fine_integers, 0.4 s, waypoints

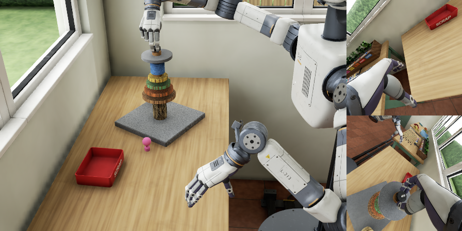R 595 -349 345, 0 -1 -100, 20 98 -1, 31, tips 16 23 124, 25 68 125, 6 69 126, -10 43 56, -22 42 51. L 493 321 160, 0 0 -100, -100 0 0, 96, tips 15 12 123, 21 -106 124, 4 -106 125, -13 -107 122, -28 -104 102. Base. Camera 658 1204 958, -7 -86 -51, -99 10 -3
59523,-34888,34520,3225,31243,-87,3074,1606,2283,12437,2464,6779,12513,639,6935,12553,-974,4273,5561,-2203,4170,5096,49349,32114,16019,22207,-22211,-20,9600,1503,1198,12309,2111,-10566,12423,400,-10620,12530,-1256,-10690,12154,-2816,-10437,10222,0,0,0

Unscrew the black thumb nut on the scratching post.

59346,-34928,34567,16128,26957,5,4051,1446,1838,12435,2387,7431,12515,638,7388,12550,-968,4061,6282,-2161,3965,5678,49202,32044,16152,22216,-22223,-6,9600,1502,1198,12309,2112,-10566,12423,400,-10620,12530,-1257,-10690,12154,-2817,-10437,10222,13,-6,1
